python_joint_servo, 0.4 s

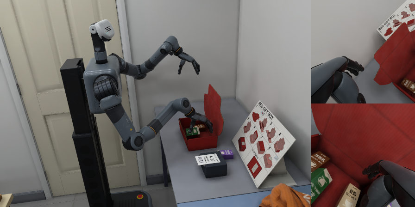R joints 16 15 -37 102 -2 -77 42, 563 -65 884, 0 0 -100, 100 5 0, 96, tips 17 -13 122, 29 107 123, 6 107 125, -18 106 121. L joints 32 48 -10 125 49 -99 32, 557 223 1148, 0 0 -100, -98 21 0, 96, tips 17 13 122, 29 -106 124, 6 -107 125, -18 -107 121. Torso joints 716. Base. Camera 257 -1491 1770, 4 90 -43, 99 -8 -8
right.servo_j([0.281, 0.256, -0.644, 1.789, -0.041, -1.340, 0.730])
right.gripper.move(0.096)
right.move_thumb(0.017, -0.013, 0.122)
right.move_index(0.029, 0.107, 0.123)
right.move_middle(0.006, 0.107, 0.125)
right.move_ring(-0.018, 0.106, 0.121)
left.servo_j([0.561, 0.844, -0.181, 2.187, 0.858, -1.720, 0.562])
left.gripper.move(0.096)
left.move_thumb(0.017, 0.013, 0.122)
left.move_index(0.029, -0.106, 0.124)
left.move_middle(0.006, -0.107, 0.125)
left.move_ring(-0.018, -0.107, 0.121)
torso.move(0.716)
base.move(0.000, 0.000, 0.000)

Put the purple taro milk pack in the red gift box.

right.servo_j([0.227, 0.357, -0.506, 1.904, 0.043, -1.379, 0.642])
right.move_thumb(0.017, -0.014, 0.121)
right.move_ring(-0.018, 0.107, 0.121)
left.servo_j([0.561, 0.844, -0.180, 2.186, 0.858, -1.719, 0.561])
base.move(0.000, 0.000, 0.001)
